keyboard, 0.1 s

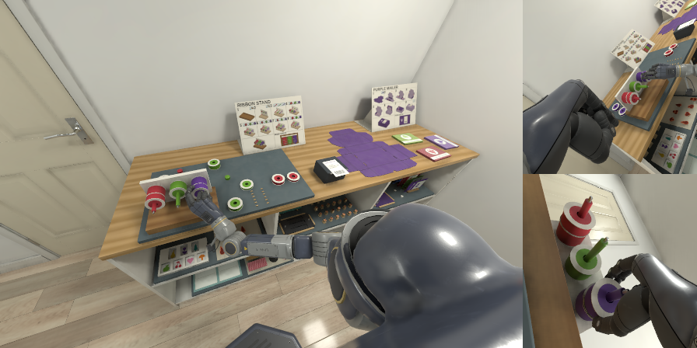R -237 507 449, -31 -2 95, -67 -71 -23, 56, tips 15 9 125, 24 80 126, 6 80 125, -10 43 56, -22 42 50. L -507 285 72, 16 91 39, -34 42 -84, 0, tips 21 -44 80, 18 -47 124, 6 -44 74, -10 -40 66, -22 -39 60. Base. Head -33 42. Camera 633, 0 67 74, 100 0 0

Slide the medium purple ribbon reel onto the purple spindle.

R> x15
